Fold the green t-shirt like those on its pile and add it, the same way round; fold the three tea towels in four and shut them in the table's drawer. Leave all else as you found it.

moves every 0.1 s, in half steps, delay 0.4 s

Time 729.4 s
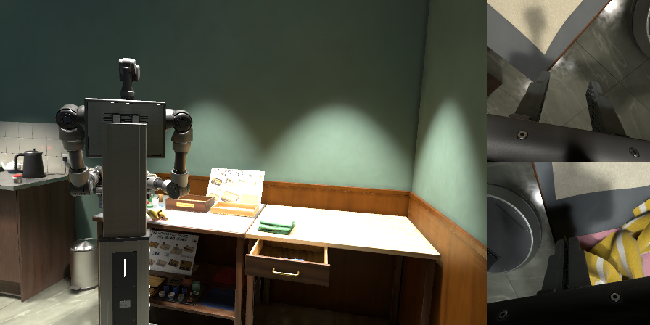C506 R351637758500599515520486597003e414590707 L283634764496599511526512404044e292587684

hold
hold
hold
B500500493
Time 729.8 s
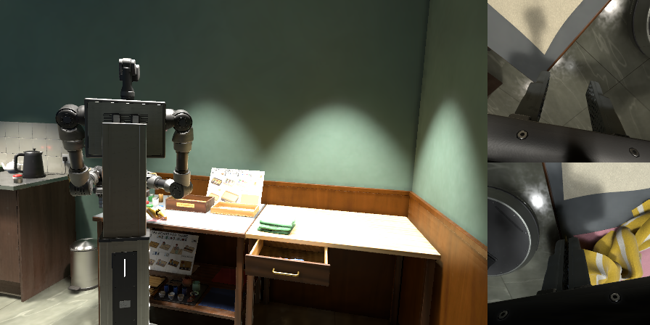C506 R349634755499598519518482597003e417590708 L283634764496599511526512404044e292587684

B500500479
R502500499 L502500501 B500500462
B500500448
B500500439
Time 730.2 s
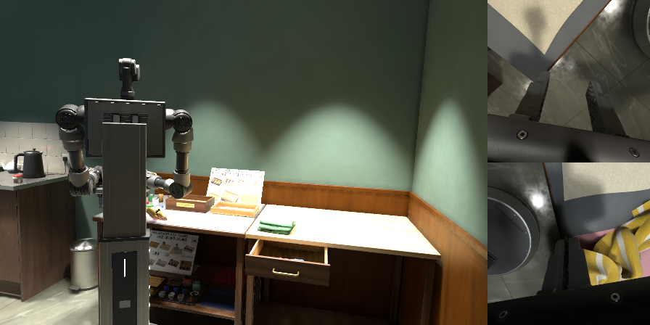C506 R349633755499598518518482597003e417590708 L284634764496599511525512404044e292587684

R504500499 L504498501 B500500431
B500500427
B500500426
B500500430
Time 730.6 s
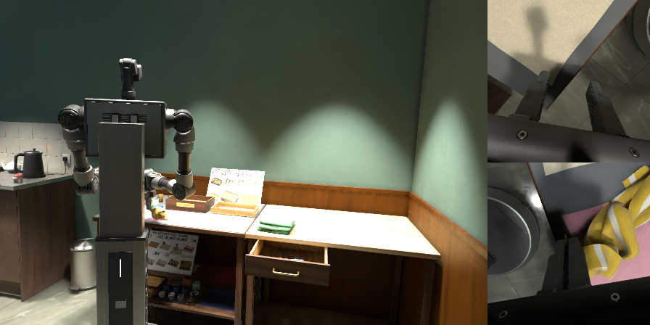C506 R362633756501598518530482594003e422590703 L298634773498599511514512402044e295587691

B500500437
B500500449
B500500461
L496500499 B500500476
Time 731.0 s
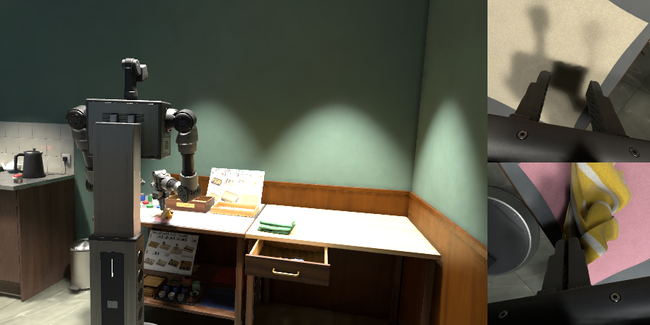C506 R384633754505598518549482585003e432590689 L325634784500599512493511401044e305587704

hold
R496500501 L496500499
hold
hold
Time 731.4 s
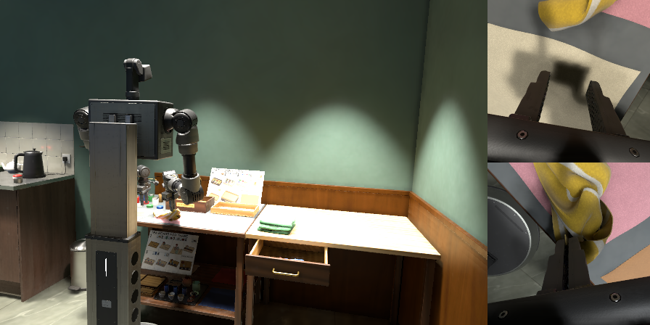C506 R398633750507598517560482578003e437590678 L344634788501599511479511403044e314587712

L500500500
hold
hold
hold
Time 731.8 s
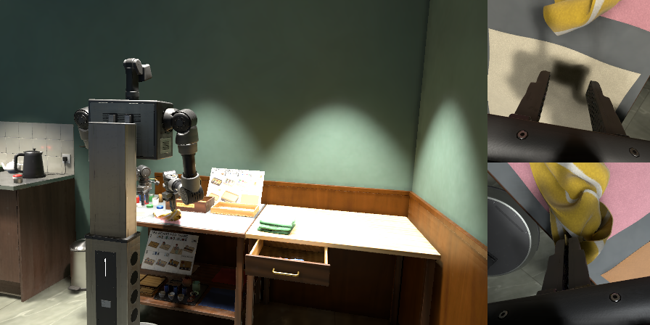C506 R398634750507598517561482577003e437590677 L344634788502599511478512403044e315587713

R497488511505502503500 L499496502502500499500
R492476525512504505500 L499494504504500499500
R487464538519508509500 L498490507506498498500
R485456547523510510500 L498488507506498498503
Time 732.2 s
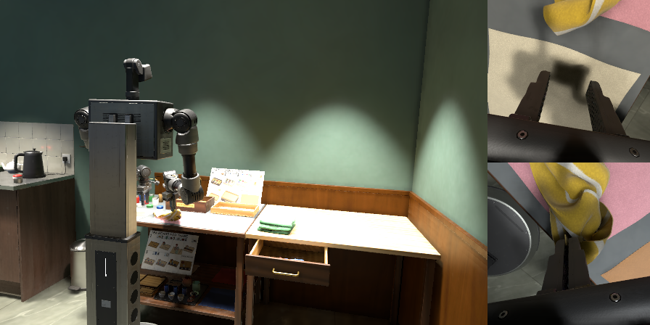C506 R399634750507598517561482577003e437590677 L344634788502599511478512403044e315587713

R484448550526510512500 L496486507508498500500
R485446547524508514500 L496486507508500500500
R485444545524508514500 L496486509508500498500
R485442545524508514500 L498486509508500498500
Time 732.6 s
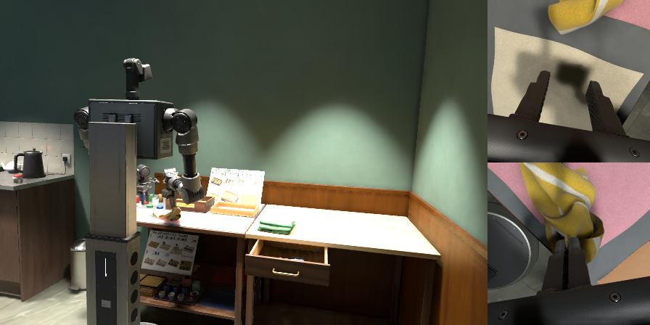C506 R397628756504596526565478573003e437589678 L344632789502599514479515403044e314587712

R487442545524508514500 L500484506508498498500
R486440543525508516500 L500484506508498498500
R488438540525508516500 L498484507508500498500
R489436538525508518500 L498484507508500498503
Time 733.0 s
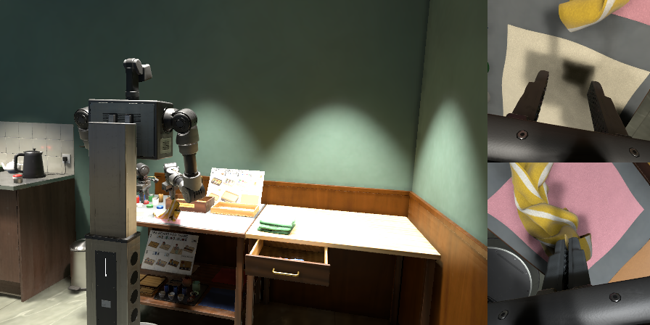C506 R393617765497590543571472564003e439588681 L343630791503598520480520404047e312587712

R489436536523508519500 L500484506508500498500
R491436536523506519500 L500484506510500497500
R493436535523506517500 L497484505510500497500
R494434533523506519500 L499482504508500498500
